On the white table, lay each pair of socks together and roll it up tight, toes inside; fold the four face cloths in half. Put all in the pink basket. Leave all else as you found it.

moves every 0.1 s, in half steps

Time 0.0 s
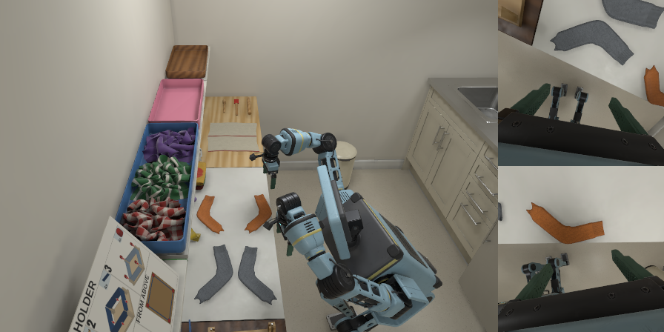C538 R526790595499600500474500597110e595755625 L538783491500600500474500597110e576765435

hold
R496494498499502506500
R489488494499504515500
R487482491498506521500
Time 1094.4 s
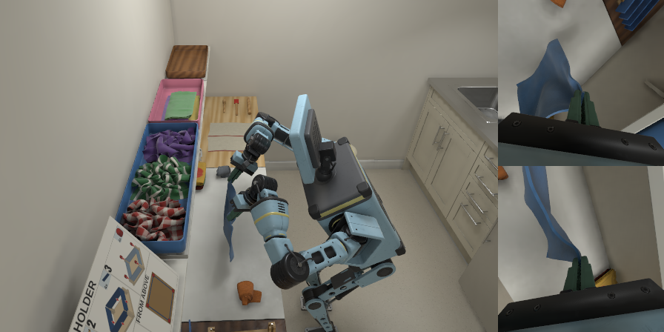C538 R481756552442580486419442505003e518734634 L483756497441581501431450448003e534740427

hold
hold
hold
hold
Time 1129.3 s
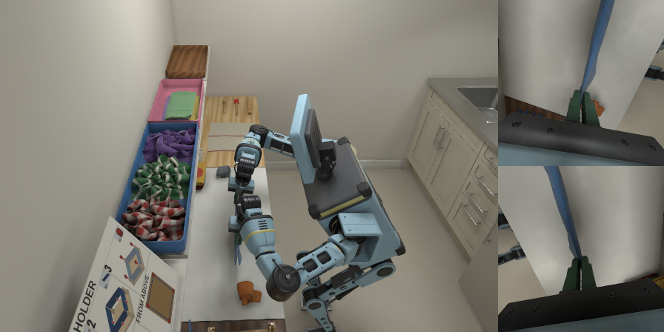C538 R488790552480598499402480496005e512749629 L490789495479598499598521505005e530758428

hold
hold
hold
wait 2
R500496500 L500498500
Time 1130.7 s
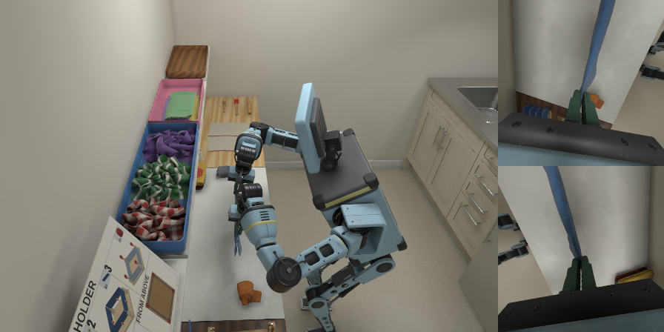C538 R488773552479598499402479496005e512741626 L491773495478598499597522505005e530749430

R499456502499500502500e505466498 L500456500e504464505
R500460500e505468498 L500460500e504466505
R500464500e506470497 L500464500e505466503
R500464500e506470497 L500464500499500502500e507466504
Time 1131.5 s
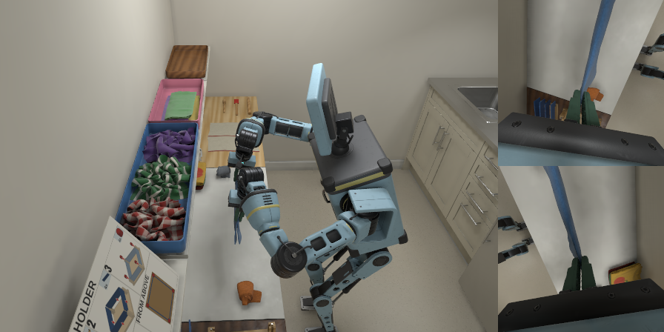C538 R488754552478598499403478496005e516726625 L491754495478597499597522505005e533732432

R500456500e516458495 L500458500e515456506
R502456501e518458496 L500456500499500502500e517456507
R500456500e521458495 L500456500e520454506
R500462500e522462493 L500460500e521458507
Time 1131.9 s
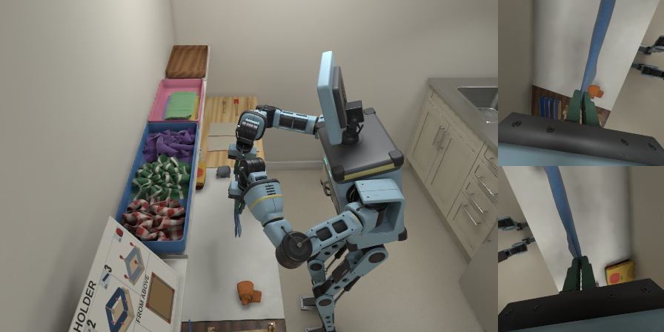C538 R488744552477597499403477496005e520716624 L491744495477597499597523505005e537722434

R500466500e524466493 L500466500e522462510
R500474500499500497500e527470492 L500474500501500498500e526466511
R498486499e531476489 L498486499e527474512
R498498499499500497500e519494490 L497498501501500498500e517492511
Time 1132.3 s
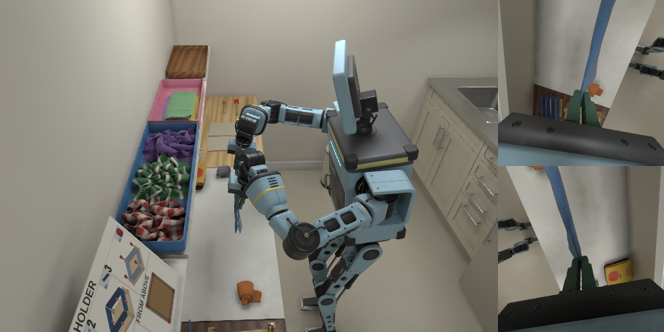C538 R488738552478598499402478496005e526710622 L491738495478598499597522505005e542715436

R498508499e506510494 L498508499499500497500e505506507
R497512501501500498500e496516498
hold
L502490501
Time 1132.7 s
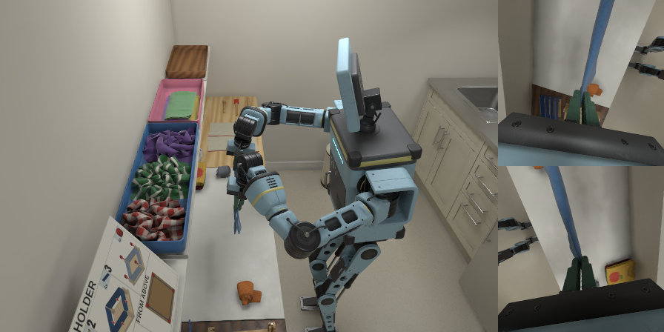C538 R487740552480598499402480496005e527711621 L490740495480598499598520505005e542716437

hold
hold
hold
hold
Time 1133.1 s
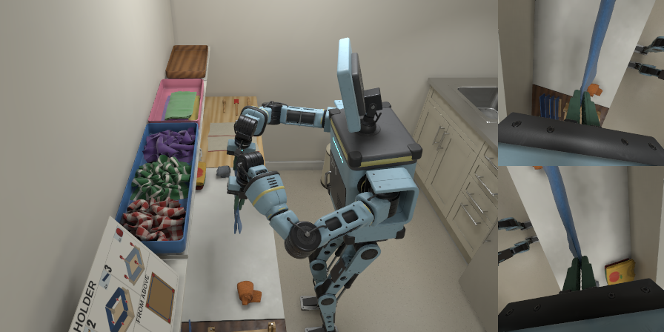C538 R488740552480598499402480496005e527711621 L490740495480598499598521505005e542716437

hold
B500498500
B500495500
R501498503 B501492500
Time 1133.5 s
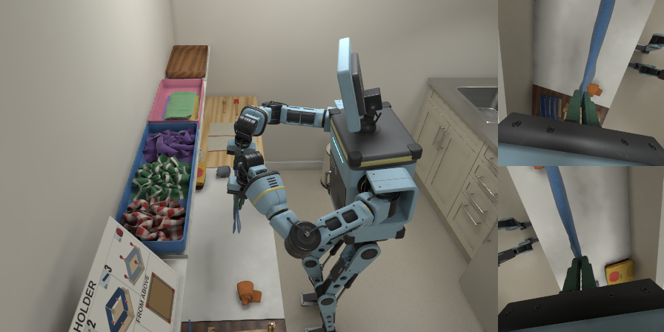C538 R488740553479598499402479496005e526711622 L490740496479598499598521505005e542716438

B501490500
B501488500
B501485500
B502483500
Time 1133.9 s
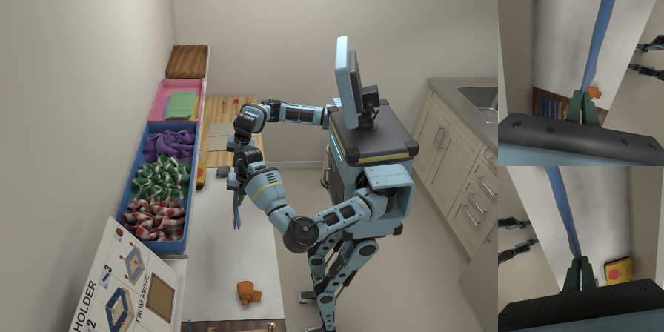C538 R487740558479598499402479496005e526711627 L490739501479598499598521505005e542716444

B502481500
B502478500
B502475500
B503474499
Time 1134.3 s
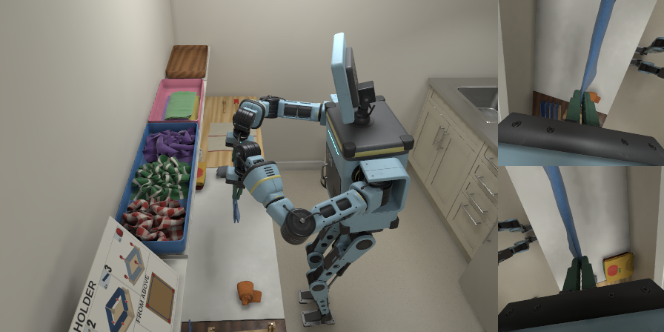C538 R485740568479598499402479496005e524711637 L488739511479598499598521505005e540716453

B503472499
B503470500
B503468500
B503467500
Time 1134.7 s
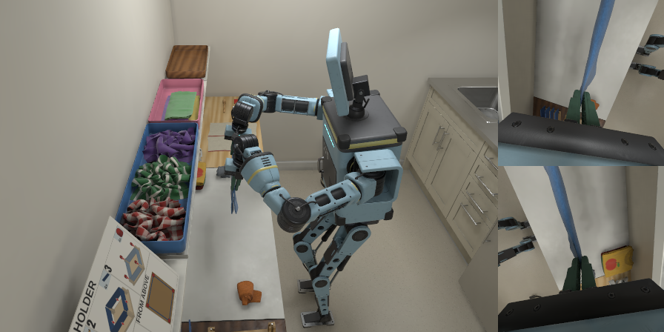C538 R483740581479598499402479496005e522711650 L486739524479598499598521505005e538716466

B503465500
B503464500
B503463500
B503462500
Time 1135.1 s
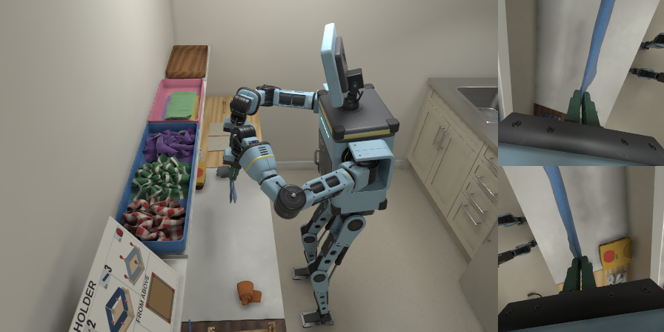C538 R481739596479598499402479496005e520711665 L484739539479598499598521505005e536716481

B504461500
B504461499
B504460499
B504460500
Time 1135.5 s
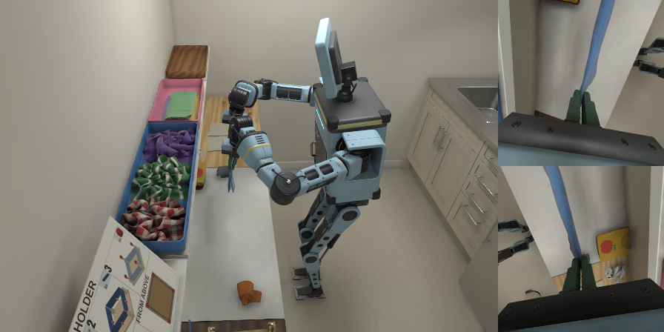C538 R479739614479598499402479496005e518711682 L481739556479598499598521505005e533716498

B504460500
B503460500
B503461500
B504461500
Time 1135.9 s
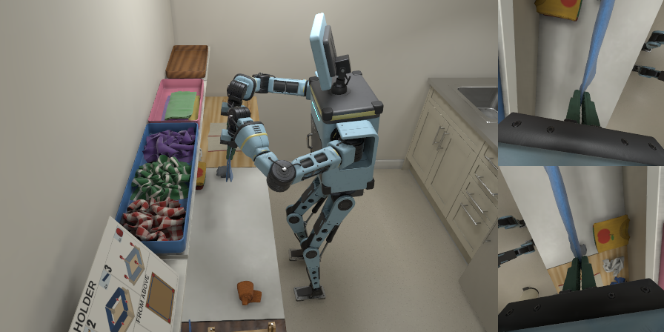C538 R476739631479598499402479496005e516711700 L479739574479598499598521505005e531716516

B504461499
B503462499
B503463500
B503464500
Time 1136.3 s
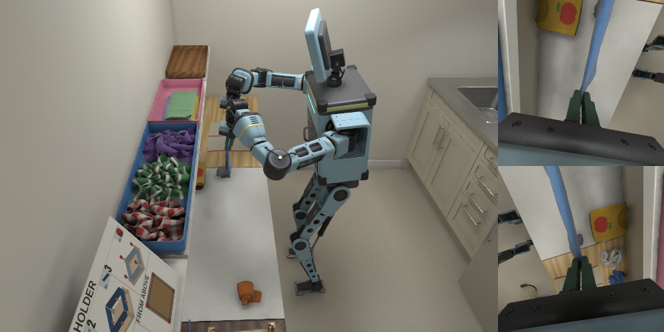C538 R474739648479598499402479496005e513711716 L477739591479598499598521505005e528716532

B503466500
B503467500
B503468500
B503470500
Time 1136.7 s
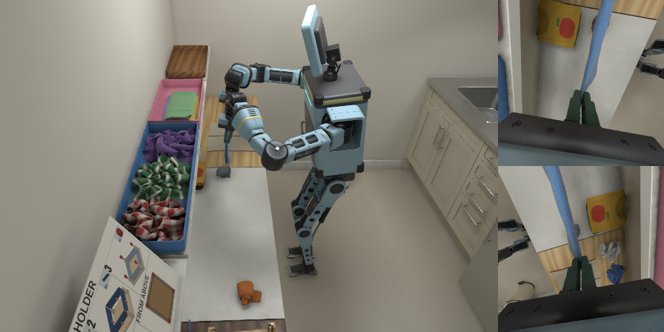C538 R472739662479598499402479496005e511711731 L475739605479598499598521505005e526716547

B503472500
B503474500
B502476500
B502479499
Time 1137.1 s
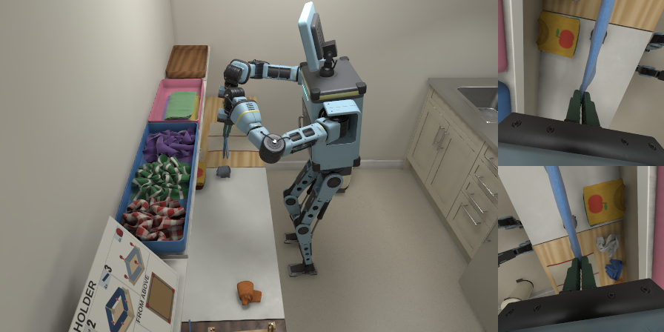C538 R470739674479598499402479496005e510711742 L473739616479598499598521505005e525716558

B502481499
B501483500
B501485500
B501488500
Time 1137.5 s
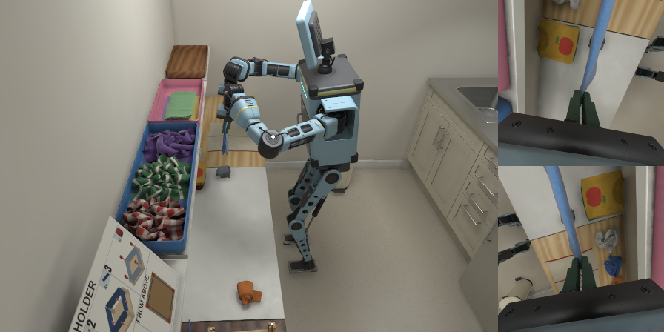C538 R469739681479598499402479496005e509711750 L472739624479598499598521504005e523716566

B501491500
B501493500
B501495500
hold
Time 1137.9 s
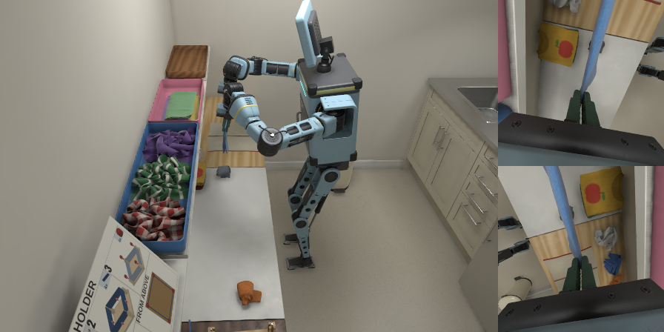C538 R469739684479598499402479496005e508711753 L471739627479598499598521504005e523716569

hold
hold
hold
hold
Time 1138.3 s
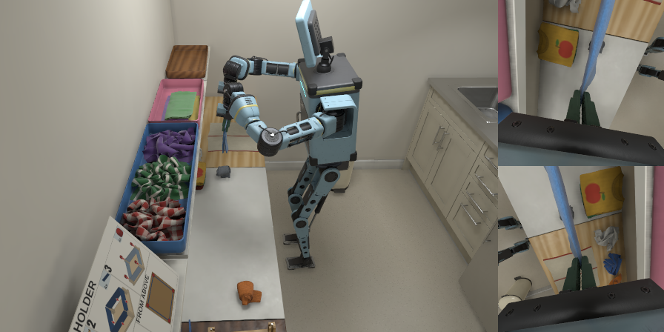C538 R469739684479598499402479496005e508711753 L471739627479598499598521504005e523716569

hold
hold
hold
hold
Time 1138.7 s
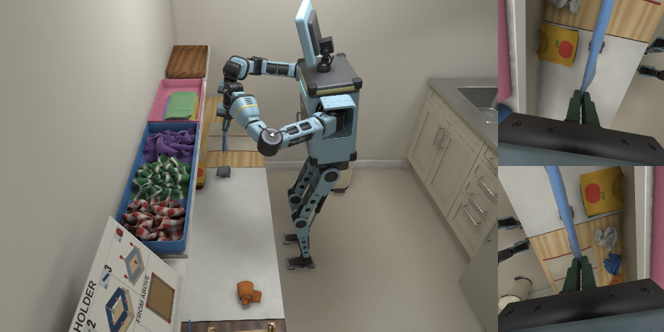C538 R469739685479598499402479496005e508711753 L471739627479598499598521504005e523716569

hold
hold
hold
hold
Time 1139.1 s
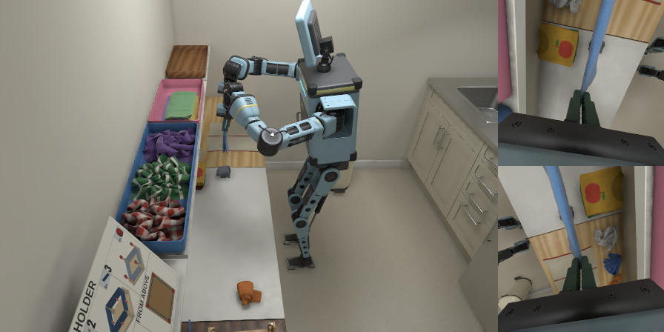C538 R469739685479598499402479496005e508711753 L471739627479598499598521504005e523716569

hold
R500488504501500503500e502482508 L500488504501500503500e501482498
R500474509501500507500e505464516 L500474509501500507500e500464496
R498460512499500511500e508452523 L500460513499500511500e502454496
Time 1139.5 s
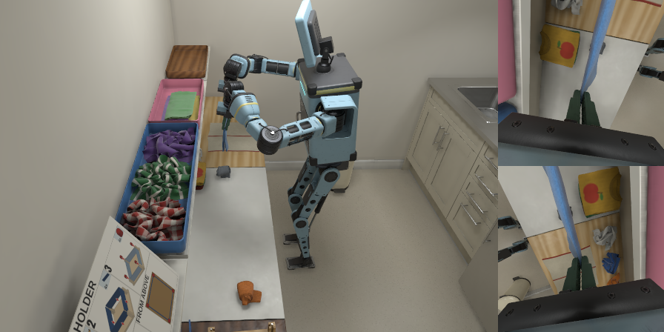C538 R469737685477597500403477496005e509707755 L471736628477597499597523505005e523712569

R498454517498500512500e512452524 L499456515499500511500e500450500
R498448517500500513500e511458522 L498448517500500513500e502446501
R498448517500500513500e510468519 L498448517500500513500e504448502
R498450517500500513500 L498450517501500514500e502460505
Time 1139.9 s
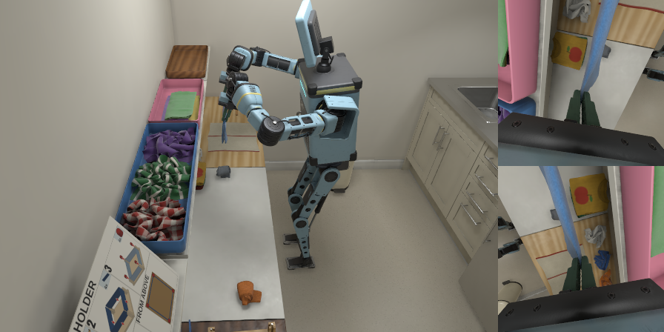C538 R468726689468595499405468496005e511698760 L471726632468595498595532504005e523701569

R497446519500500513500 L498448517501500514500
R498448517500498513500 L498448517500500513500
R498448517500500513500 L498448517500500513500
R498450517500500513500 L498448517499500515500
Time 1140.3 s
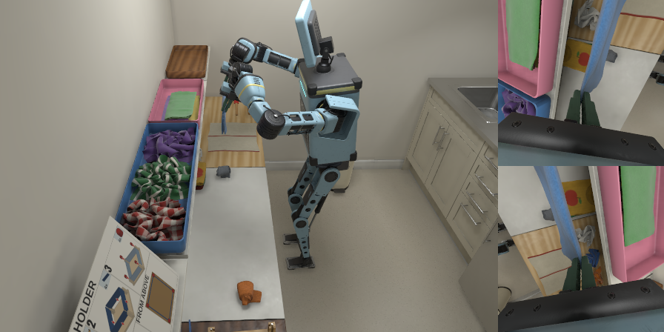C538 R468715693458591498409458496005e513693763 L470715636458591498591542504005e523695572

R496448516501500514500e517464516 L496448516499500515500e505460512
R493448512500500516500e519454515 L495446513499500515500e511448508
R493444510499500515500e517460511 L493446510500500513500e511456506
R490450506499500515500e511474506 L488450505501500514500e506472506
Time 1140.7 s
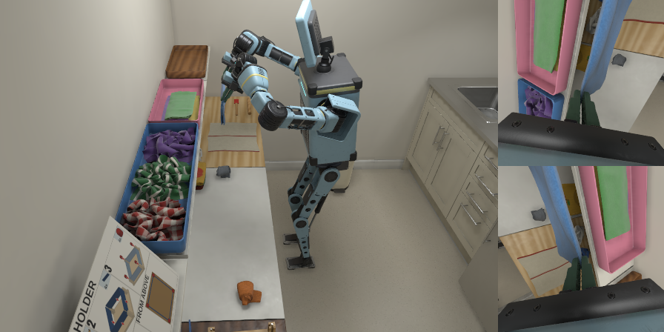C538 R467703696449586498414449496005e516685766 L469703639449586497586551504005e525686574

R485446503499500518500 L483448502499500518500
R482444499499500518500 L484444500499500520500
R483446498499500518500 L484446500499500518500
R484446500499500518500 L484444500499500518500
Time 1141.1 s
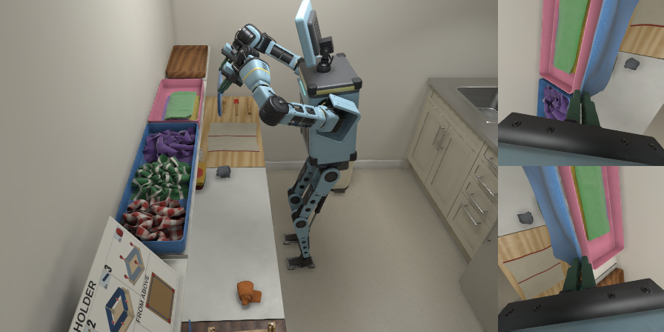C538 R463692696438579497422438496005e518681765 L466691639438578497578562504005e526681575

R482446499499500518500 L482446499499500518500
R479448500499500518500 L480448499499500518500
R478454499499500518500 L478454499499500518500
R471464498499500515500 L471464498499500515500
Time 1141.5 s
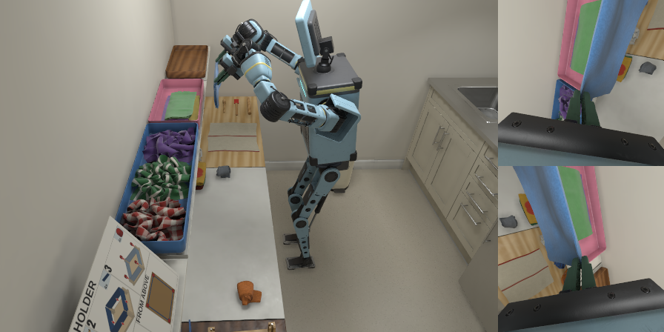C538 R459680696429570497430429497005e519677764 L462680639428570497570572504005e527677576

R464474499500500513500 L464472499500500513500
R457486500500500513500 L455484499501500512500
R451494499501500512500 L451494499499500511500
R446500498500500509500 L447500497499500511500
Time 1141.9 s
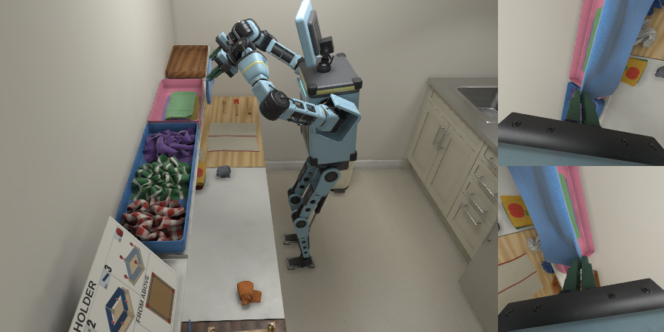C538 R450677695423563497437423497005e518677762 L453677638423564496563577503005e526677579

R445500498500500509500 L446500498501500512500
R446502498499500511500 L446502498501500512500
R446502498499500511500 L446502498499500511500
R445504500499500511500 L446502498500500509500
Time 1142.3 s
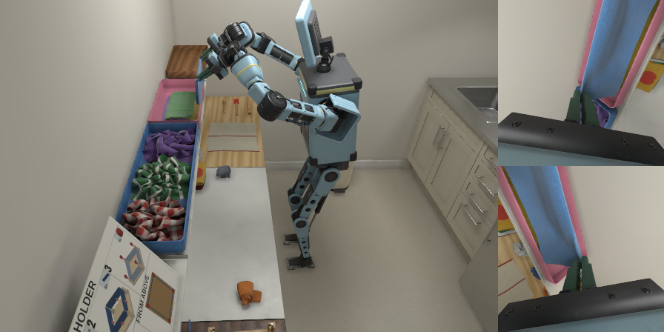C538 R438677695419558496442419497005e516680758 L441677638418557496557582503005e523680582

R448502499499500511500 L448502499500500509500
R458502498500500509500 L458502498500500509500
R471502498 L471500498
R488500498 L487498500
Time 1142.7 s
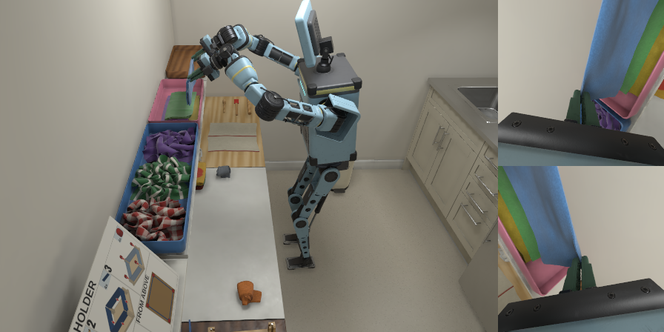C538 R429677694416554496447416497005e514682755 L432677637416553495553585503005e521682585

hold
hold
hold
R499500502
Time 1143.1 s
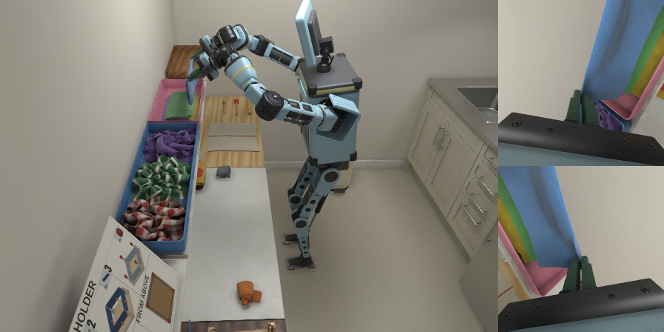C538 R429677694415553496447415497005e514682755 L431677637415553496553585503005e521682585

hold
hold
hold
hold
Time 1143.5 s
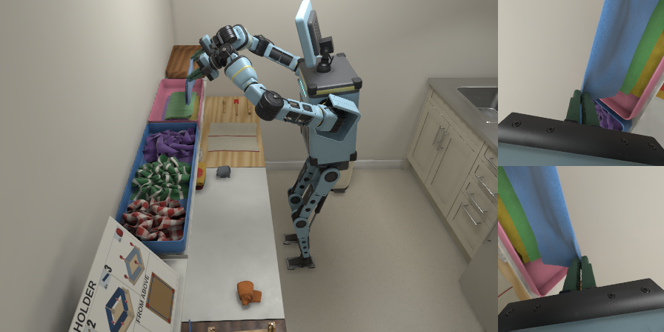C538 R428677694415553496447415497005e514682755 L431677637415553496553585503005e521682585

hold
hold
hold
hold
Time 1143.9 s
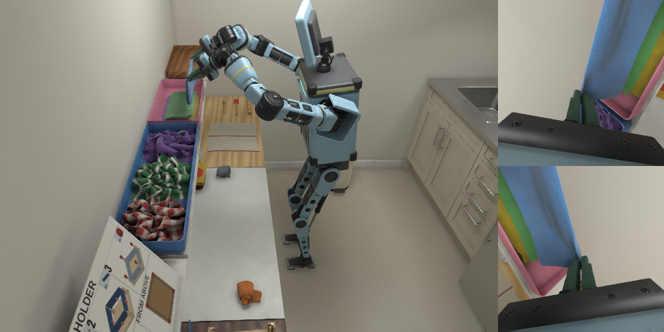C538 R428677694415553496447415497005e514682755 L431677637415553496553585503005e521682585

hold
hold
hold
hold
